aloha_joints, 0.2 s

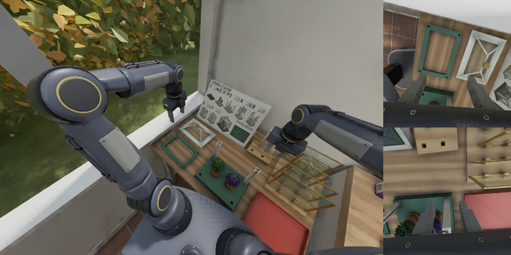R joints -20 21 -3 99 -20 68 41, 432 -140 251, 0 0 -100, -24 -97 0, 40. L joints 10 7 6 98 -21 74 -96, 403 318 285, 0 0 -100, 99 -12 0, 68. Torso joints 531. Base. Camera 39 37 740, 56 30 -77, 48 -88 0
[0.181, 0.120, 0.098, 1.719, -0.374, 1.287, -1.671, 0.62, -0.357, 0.364, -0.045, 1.729, -0.342, 1.181, 0.708, 0.37, 0.531, 0.000, 0.000, 0.000]

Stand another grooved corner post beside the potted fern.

[0.181, 0.120, 0.098, 1.719, -0.374, 1.288, -1.671, 0.62, -0.270, 0.461, -0.028, 1.541, -0.348, 1.242, 0.617, 0.37, 0.531, 0.000, 0.000, 0.001]
